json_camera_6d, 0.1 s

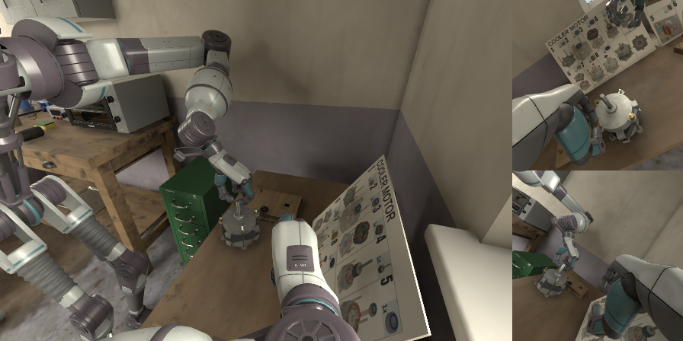R 61 163 439, 11 42 90, 7 -91 42, 19, tips 24 31 133, 25 86 135, 8 54 93. L -62 101 731, 3 87 50, -95 -14 29, 0, tips 24 -43 133, 27 -73 135, 9 -54 81. Base. Camera 535, -4 -86 -51
{"right": {"position": [0.061, 0.163, 0.439], "rotation": [-0.992, -0.021, 0.126, 0.072, -0.907, 0.416], "gripper": 0.019, "thumb": [0.024, 0.031, 0.133], "index": [0.025, 0.086, 0.135], "middle": [0.008, 0.054, 0.093]}, "left": {"position": [-0.062, 0.101, 0.731], "rotation": [-0.322, 0.479, -0.817, -0.946, -0.136, 0.294], "gripper": 0.000, "thumb": [0.024, -0.043, 0.133], "index": [0.027, -0.073, 0.135], "middle": [0.009, -0.054, 0.081]}, "base": [0.000, 0.000, 0.000]}

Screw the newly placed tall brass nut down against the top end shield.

{"right": {"position": [0.062, 0.164, 0.439], "rotation": [-0.992, -0.022, 0.126, 0.072, -0.907, 0.415], "gripper": 0.019, "thumb": [0.024, 0.030, 0.133], "index": [0.025, 0.086, 0.135], "middle": [0.008, 0.055, 0.093]}, "left": {"position": [-0.064, 0.102, 0.730], "rotation": [0.194, 0.484, -0.853, -0.980, 0.135, -0.146], "gripper": 0.004, "thumb": [0.024, -0.040, 0.133], "index": [0.027, -0.075, 0.135], "middle": [0.009, -0.054, 0.083]}, "base": [0.000, 0.000, 0.000]}
